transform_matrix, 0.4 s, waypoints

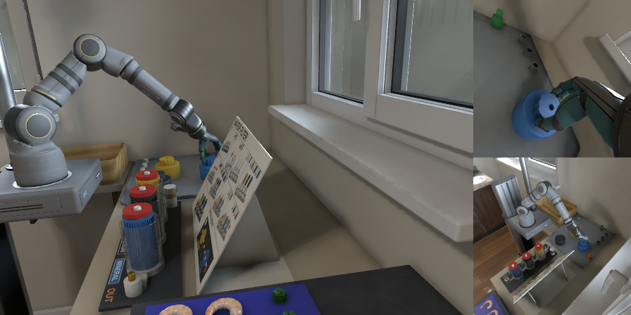R 547 191 78, 0 0 -100, 86 51 0, 46, tips 13 11 105, 18 69 106, 3 69 105. Base. Camera 484 -1009 449, 12 95 -29, 99 -14 -5
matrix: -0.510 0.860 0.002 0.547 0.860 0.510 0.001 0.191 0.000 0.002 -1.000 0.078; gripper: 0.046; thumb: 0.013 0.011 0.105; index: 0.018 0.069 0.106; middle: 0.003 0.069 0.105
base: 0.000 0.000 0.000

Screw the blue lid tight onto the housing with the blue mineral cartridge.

matrix: -0.643 0.766 0.000 0.523 0.766 0.643 0.000 0.122 0.000 0.000 -1.000 0.158; gripper: 0.031; thumb: 0.015 0.038 0.099; index: 0.017 0.050 0.102; middle: 0.003 0.058 0.103
